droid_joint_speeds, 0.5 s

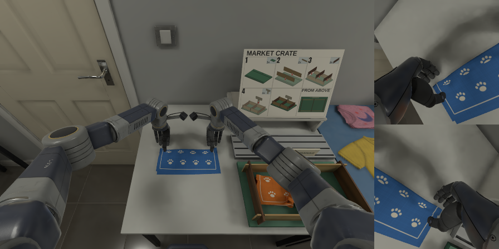R joints 10 54 -60 42 43 -76 26, 562 -110 34, -53 0 -85, 85 0 -53, 46, tips 15 20 124, 22 81 126, 4 81 127, -12 74 121, -27 76 109. L joints 12 65 -90 41 69 -67 33, 563 100 35, -53 0 -85, -85 0 53, 45, tips 15 -20 124, 22 -80 126, 3 -80 126, -12 -74 121, -27 -76 109. Torso joints 672. Base. Head 0 50. Camera 112 0 728, 64 0 -77, 0 -100 0

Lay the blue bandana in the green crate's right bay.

[0.07, 0.05, -0.08, 0.27, 0.12, 0.01, -0.45, 0.60, 0.000, 0.000, 0.000, -0.001, -0.015, -0.002, -0.001, -0.017, -0.003, 0.000, 0.000, 0.000, 0.000, 0.000, 0.000, 0.55, 0.10, -0.16, 0.87, -0.26, 0.06, 0.23, 0.35, -0.001, 0.024, 0.000, -0.002, -0.009, -0.002, -0.001, -0.013, -0.001, -0.001, -0.025, 0.000, 0.002, -0.018, 0.000, -0.003, 0.000, 0.000, 0.000, 0.00, 0.00]
